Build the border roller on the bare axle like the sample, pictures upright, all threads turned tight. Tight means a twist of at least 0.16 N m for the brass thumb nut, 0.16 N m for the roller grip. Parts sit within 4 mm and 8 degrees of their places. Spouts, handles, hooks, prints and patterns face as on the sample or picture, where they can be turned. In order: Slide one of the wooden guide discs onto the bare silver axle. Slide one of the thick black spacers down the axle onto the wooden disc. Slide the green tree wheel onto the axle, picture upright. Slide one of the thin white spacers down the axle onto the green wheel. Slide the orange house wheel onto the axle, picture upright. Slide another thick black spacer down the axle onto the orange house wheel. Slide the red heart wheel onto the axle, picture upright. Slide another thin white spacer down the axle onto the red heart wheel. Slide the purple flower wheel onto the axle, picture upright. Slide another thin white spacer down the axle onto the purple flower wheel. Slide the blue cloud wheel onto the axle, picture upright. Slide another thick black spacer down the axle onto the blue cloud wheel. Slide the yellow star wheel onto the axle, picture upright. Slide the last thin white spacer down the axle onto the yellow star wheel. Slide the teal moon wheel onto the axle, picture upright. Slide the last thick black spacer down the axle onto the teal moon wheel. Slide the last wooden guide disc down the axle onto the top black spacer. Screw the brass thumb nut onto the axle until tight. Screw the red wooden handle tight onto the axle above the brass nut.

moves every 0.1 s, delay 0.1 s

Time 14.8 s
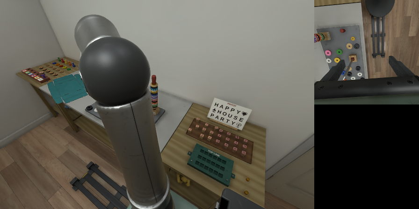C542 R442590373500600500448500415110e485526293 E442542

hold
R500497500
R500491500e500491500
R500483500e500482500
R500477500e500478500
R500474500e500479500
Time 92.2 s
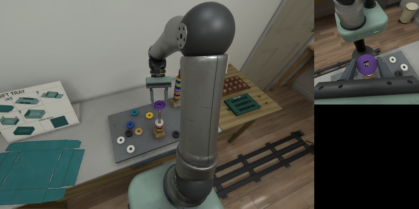C553 R503625341505572430400500493050e522531311 E481552

R501504498
R502508496
R501511497
R500514499
R500515500
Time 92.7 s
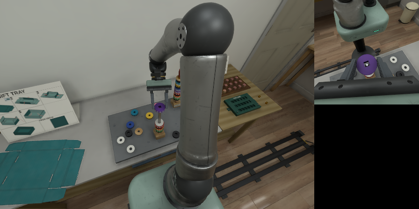C553 R503629340505572430400500493050e522531312 E481552

R500516500
R500523500
R500530500
R500532500
R500531500
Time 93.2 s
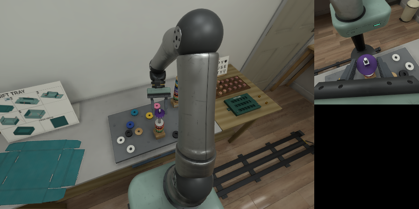C553 R503644340505571430400500493050e521537321 E481552

R500530500
R500529501
R500525501
R500520500501500501500
R500512500
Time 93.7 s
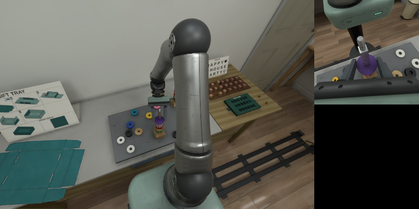C553 R503657340505571430400500493050e520543329 E481552

R500505500500500500514
hold
hold
hold
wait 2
R497499513
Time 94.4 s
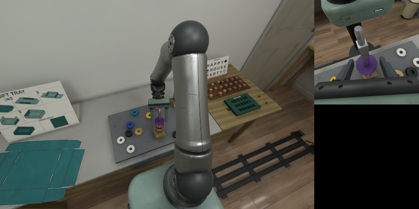C553 R503660340505572430400500493064e520545331 E481552

R493499526
R481503532500501500500e496517516
R469507529500502500495
R460513517500502500500
R455517502500502500500
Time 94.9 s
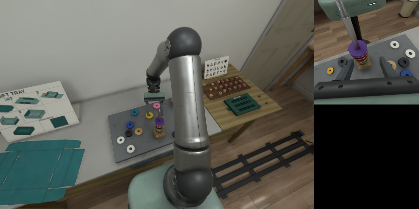C553 R495661353504572430400500495063e517552338 E481552

R455520490
R458522484501501500500
R459523481
R460524479
R461525479
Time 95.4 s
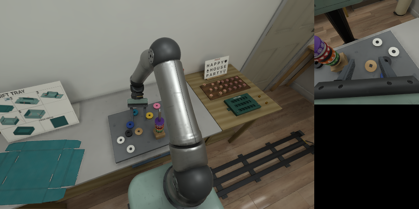C553 R471672348503572430400500497059e504561342 E481552

R462524478
R462524477
R464523477
R471519482
R480513487
